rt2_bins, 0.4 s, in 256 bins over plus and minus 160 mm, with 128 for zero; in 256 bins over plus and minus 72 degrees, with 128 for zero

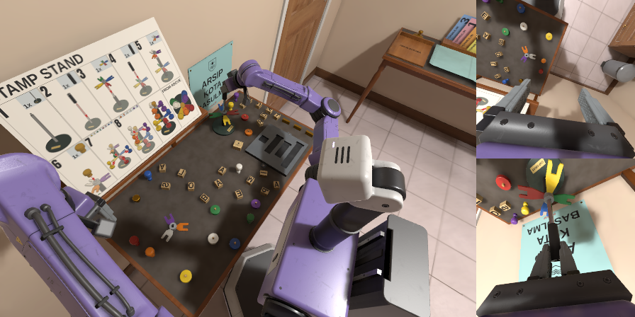R 561 -498 1012, 60 -30 -74, 45 89 1, 20. L 492 252 1197, 0 0 -100, 0 100 0, 94. Base. Camera 209 272 1673, 18 -55 -81, -91 -41 8

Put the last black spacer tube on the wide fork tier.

0 128 128 80 128 128 128 255 128 128 128 128 128 128 0 128 128 128
